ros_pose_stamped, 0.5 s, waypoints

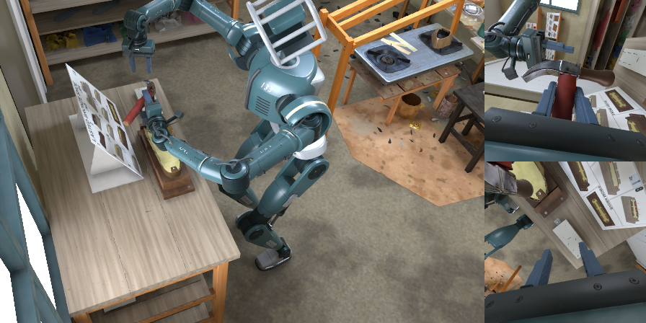R 461 -294 267, -1 1 -100, 90 -43 -2, 46. L 490 -145 264, -1 -100 4, 4 -4 -100, 31. Base. Camera 763 1140 1476, -30 -57 -77, -91 40 7
right_pose: {position: {x: 0.4614, y: -0.2944, z: 0.2671}, orientation: {x: -0.845, y: -0.535, z: 0.001, w: 0.009}}
right_gripper: {position: 0.0461}
left_pose: {position: {x: 0.4899, y: -0.1448, z: 0.2643}, orientation: {x: 0.017, y: 0.693, z: -0.721, w: 0.012}}
left_gripper: {position: 0.0306}
base: {forward: 0.0000, left: 0.0000, turn_left: 0.000}

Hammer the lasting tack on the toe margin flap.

right_pose: {position: {x: 0.4617, y: -0.2417, z: 0.3367}, orientation: {x: -0.914, y: -0.405, z: -0.001, w: 0.017}}
left_pose: {position: {x: 0.4896, y: -0.1447, z: 0.2654}, orientation: {x: 0.017, y: 0.692, z: -0.722, w: 0.011}}
left_gripper: {position: 0.0007}
base: {forward: -0.0001, left: -0.0001, turn_left: 0.000}
